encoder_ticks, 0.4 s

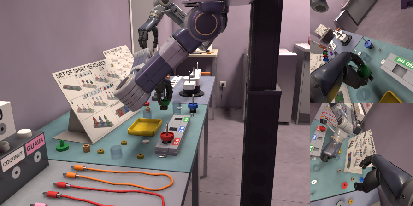R joints 73 72 -52 107 102 -99 -27, 392 -268 313, 0 0 -100, 50 87 0, 54, tips 15 12 124, 24 81 126, 6 81 126, -10 41 66, -22 39 60. L joints 16 48 -84 100 70 -70 -36, 287 -100 87, 1 -1 -100, 36 93 -1, 41, tips 15 -18 124, 24 -74 125, 7 -74 125, -10 -42 56, -22 -41 51. Torso joints 655. Base. Camera -16 1117 447, 26 -92 -28, -96 -26 -4
2875,2871,1461,3262,3206,925,1745,54,15,12,124,24,81,126,6,81,126,-10,41,66,-22,39,60,2235,2597,1091,3185,2842,1256,1637,41,15,-18,124,24,-74,125,7,-74,125,-10,-42,56,-22,-41,51,655,0,0,2048

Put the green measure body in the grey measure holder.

2875,2871,1461,3261,3206,925,1744,54,15,12,124,24,82,126,6,81,125,-10,41,65,-21,40,59,2415,2557,960,3365,2799,1219,1670,27,16,-35,121,23,-65,124,6,-66,123,-10,-42,56,-22,-41,51,655,0,0,2048
